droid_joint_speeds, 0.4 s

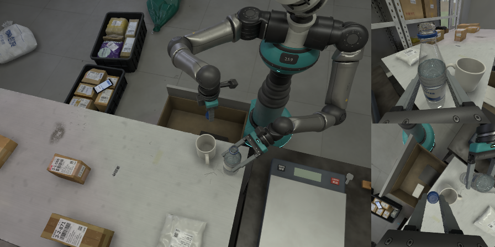R joints 89 54 -65 102 -84 115 -71, 389 -238 425, -3 0 -100, 87 49 -3, 31. L joints 36 12 -46 101 -155 48 11, 516 -130 331, 66 -67 -35, -71 -70 0, 57. Torso joints 168. Camera 862 -103 1274, -43 -22 -88, -30 95 -9

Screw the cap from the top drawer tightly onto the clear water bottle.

[0.67, -0.67, -0.55, -0.87, 0.17, -0.05, -1.44, 0.71, -0.03, 0.01, -0.01, -0.01, -0.01, -0.03, -0.01, 0.38, 0.000]
